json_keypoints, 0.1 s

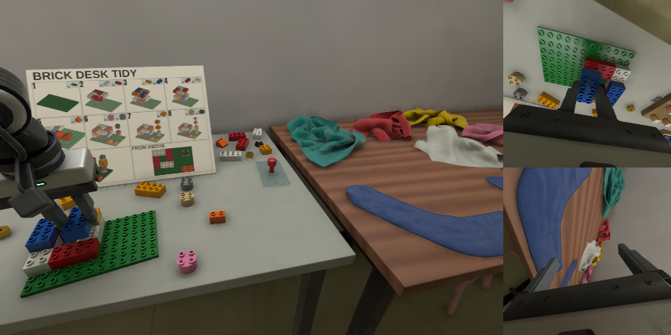R 416 -441 134, 91 0 -42, 38 44 81, 110. L 413 287 77, 23 9 -97, -38 93 -1, 30. Base. Head 0 30. Camera 130 0 336, 87 0 -50, 0 -100 0
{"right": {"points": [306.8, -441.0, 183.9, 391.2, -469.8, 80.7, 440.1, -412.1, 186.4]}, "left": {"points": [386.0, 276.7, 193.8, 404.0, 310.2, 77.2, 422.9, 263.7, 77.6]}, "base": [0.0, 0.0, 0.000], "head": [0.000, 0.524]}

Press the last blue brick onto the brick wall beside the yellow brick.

{"right": {"points": [307.0, -440.9, 183.8, 391.5, -469.8, 80.5, 440.4, -412.0, 186.2]}, "left": {"points": [386.3, 278.0, 191.1, 405.9, 307.6, 74.8, 421.1, 270.4, 74.8]}, "base": [-0.2, 0.0, 0.000], "head": [-0.002, 0.523]}
